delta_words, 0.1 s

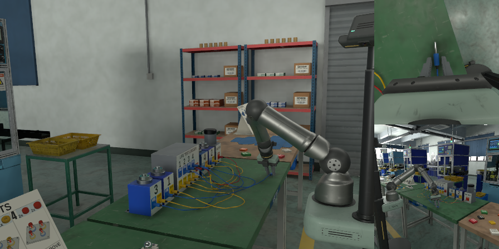R 460 571 1847, 26 91 33, 78 0 -62, 24. Base. Camera 587, 0 15 99, 100 3 0

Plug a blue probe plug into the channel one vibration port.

R right 0 close 24 B500500500
